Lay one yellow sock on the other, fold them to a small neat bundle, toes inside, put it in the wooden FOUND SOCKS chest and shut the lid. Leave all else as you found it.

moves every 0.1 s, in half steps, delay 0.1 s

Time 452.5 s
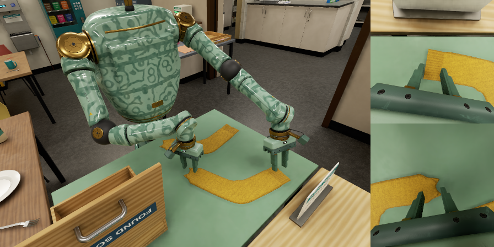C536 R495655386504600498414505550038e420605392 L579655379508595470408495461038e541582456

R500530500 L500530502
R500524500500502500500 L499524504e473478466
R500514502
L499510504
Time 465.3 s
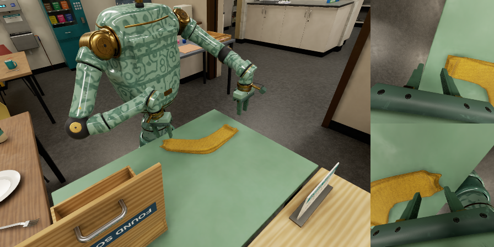C536 R465648433512599508403511522054e393603399 L565637463500600500427500432040e554586535

L578440534
L578444534500498500500
L580442534
L580442534
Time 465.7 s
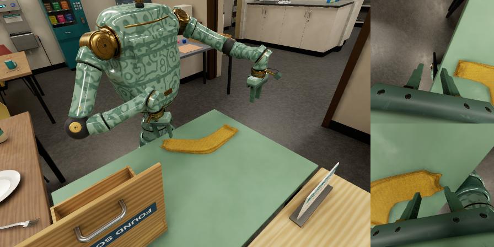C536 R465648433513599508403511522054e393603399 L582624470500600500427500432040e559578539

L576444533e514468500
L572446531500498500500
L557456525
L542466518
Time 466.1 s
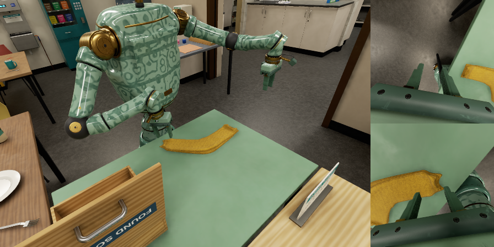C536 R465648433513599508403511522054e393603399 L597613477500600500428500431040e562571538

L523482511
hold
hold
hold
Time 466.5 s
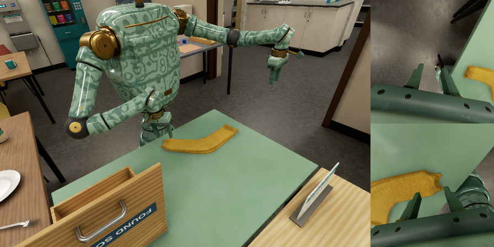C536 R465648433512599508403511522054e393603399 L601610479500600500427500431040e562570538

hold
R500522498e492508513
R500542498
R498546498
R498538500
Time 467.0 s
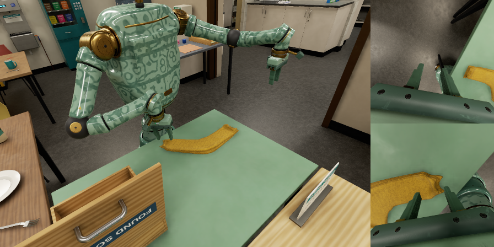C536 R465654433512599508403510522054e392604401 L601610479500600500428500431040e562570538

R500534500 L500498500
R500530502
R500518500
hold
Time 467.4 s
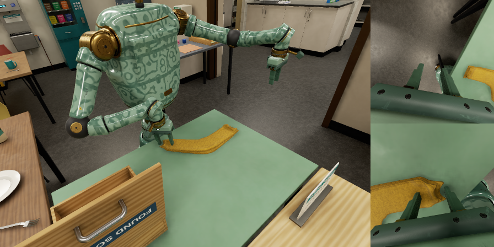C536 R465659433512599507403510522053e391605402 L601610479500600500428500431040e562570538

hold
hold
R504512501500500498487
R508510499500500498474
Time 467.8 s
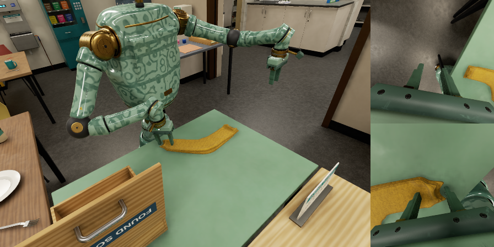C536 R465659433511599508403509522053e392605402 L601610479500600500428500431040e562570538

R523508495
R523506495501502496490
R521504497501502496490
R512504498500500498491
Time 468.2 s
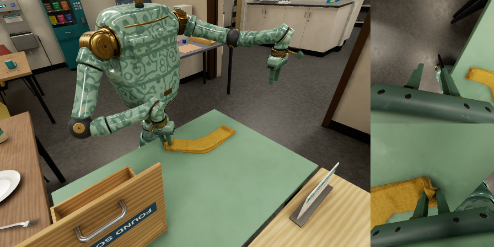C536 R468660432511599508403510522017e394606403 L602610479500600500428500431040e562570538

R512502498500500498491
R513502496500500500495
hold
hold
